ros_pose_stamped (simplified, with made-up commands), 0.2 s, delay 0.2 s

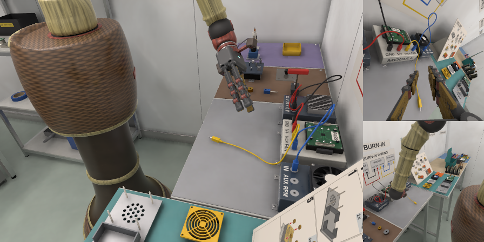R 547 -311 127, 8 -85 -52, -63 -45 63, 29. Base. Camera 351 -932 541, 1 81 -58, 99 -8 -10
pose: {position: {x: 0.5469, y: -0.3108, z: 0.1275}, orientation: {x: 0.828, y: -0.274, z: 0.196, w: 0.448}}
gripper: {position: 0.0290}
base: {forward: 0.0000, left: 0.0000, turn_left: 0.000}

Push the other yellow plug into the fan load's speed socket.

pose: {position: {x: 0.5099, y: -0.3091, z: 0.1377}, orientation: {x: 0.898, y: -0.365, z: -0.001, w: 0.245}}
base: {forward: 0.0002, left: 0.0000, turn_left: 0.000}
